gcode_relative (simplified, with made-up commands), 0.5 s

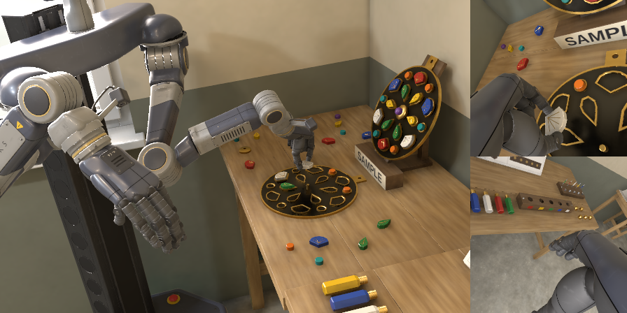R 478 -350 313, 0 0 -100, 100 0 0, 96, tips 15 -12 123, 21 106 124, 4 106 125, -13 107 122, -28 104 102. L 410 321 57, 0 0 -100, -12 -99 0, 14, tips 15 -27 124, 16 -67 125, 7 -44 63, -10 -42 56, -22 -41 52. Base. Camera 969 -790 752, -51 72 -47, 84 52 -12

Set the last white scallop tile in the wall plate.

T2 G91 G1 X42.3 Y-116.7 Z-4.4 A0.2 B-0.1 C-15.6 S0.0
